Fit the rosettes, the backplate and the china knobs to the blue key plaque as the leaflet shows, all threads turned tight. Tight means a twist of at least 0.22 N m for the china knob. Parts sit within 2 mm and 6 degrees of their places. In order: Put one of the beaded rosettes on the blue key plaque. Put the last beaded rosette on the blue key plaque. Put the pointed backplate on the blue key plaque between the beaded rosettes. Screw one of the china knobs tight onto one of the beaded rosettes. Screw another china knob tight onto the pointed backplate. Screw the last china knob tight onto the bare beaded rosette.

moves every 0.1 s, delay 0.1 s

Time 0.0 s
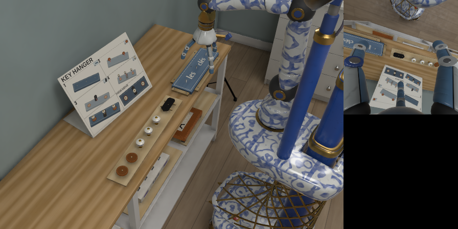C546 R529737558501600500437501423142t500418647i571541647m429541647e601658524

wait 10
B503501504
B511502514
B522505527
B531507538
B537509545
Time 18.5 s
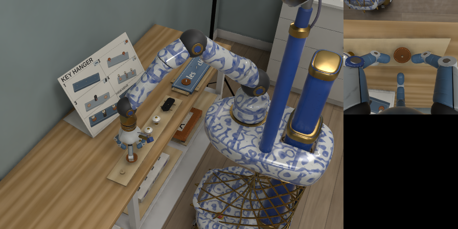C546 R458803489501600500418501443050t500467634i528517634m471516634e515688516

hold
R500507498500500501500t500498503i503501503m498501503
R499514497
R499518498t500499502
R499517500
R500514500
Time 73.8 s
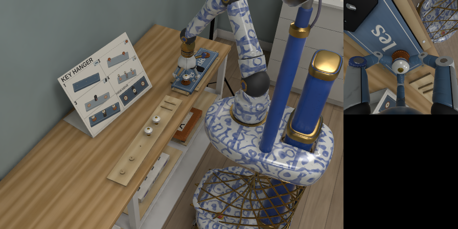C546 R515806607500600500505500400040t500472633i524514633m476514633e556679580

R500500499500464500500
R500500500500486500500
hold
hold
R500500500500502500500t500504500i497499500m503499500
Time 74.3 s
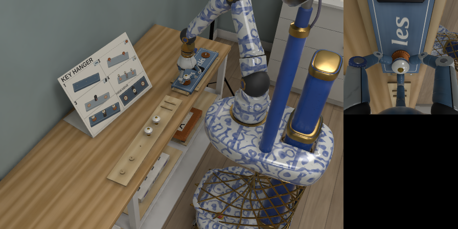C546 R514806607500600500556500417040t500472633i524514633m476514633e560680583

R500499501500504500500t500506500i495498500m505498500
R500499501500513500500
R500500500500524500500t500500499i499499499m502499499
R500500500500540500500t500502498i496497497m504497497
R500500500500554501500t500505497i492496495m507495495
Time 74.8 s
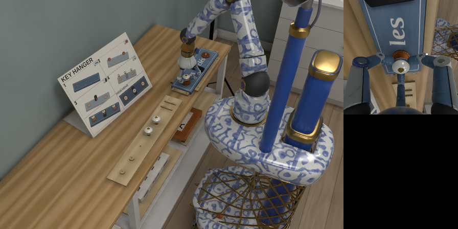C546 R514806608500600500539500408033t500476633i521512633m479513633e558680582

R500499500500560501500t500506497i491496495m508494495
R500499500499561500500
R500499500499561500500
R500499500500561500500
R500499500500561500500
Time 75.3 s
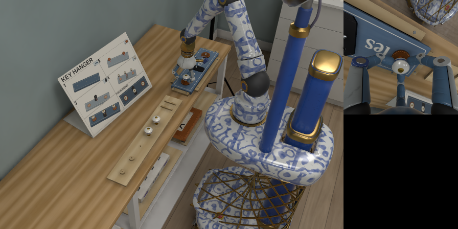C546 R514806607500600500440500420031t500476632i521511632m480512632e551678576

R500499500500561500500
R500499500500561500500
R500499500500561501500
R500499500500561501500
R501499500499561500500
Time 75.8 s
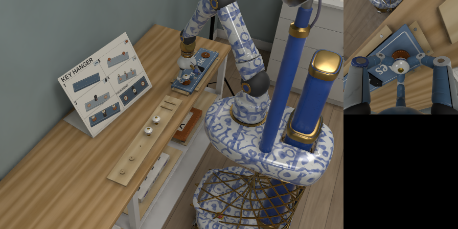C546 R514806607500600500402500519031t500476632i520511632m480512632e543677570

R500499500499561500500
R500499500500561501500e483502485
R500499500500561501500
R500499500500561500500
R500499500500561500500
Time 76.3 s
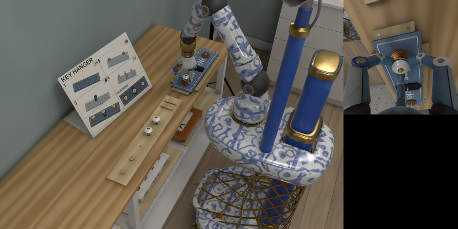C546 R515806607499600500474500596031t500476632i520511632m480512632e535679563

R500498500500561500500
R500499500500561500500
R500499500500561500500
R500499500500561501500
R500499500500561501500
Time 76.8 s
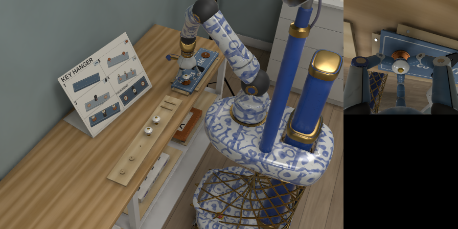C546 R515807607500600499575500566031t500476632i520511632m480512632e526682556

R500499500500560500500
R500499499500560500500
R500499500500561500500
R500499500500557500500
R500499500500537500500i492497495m507494495
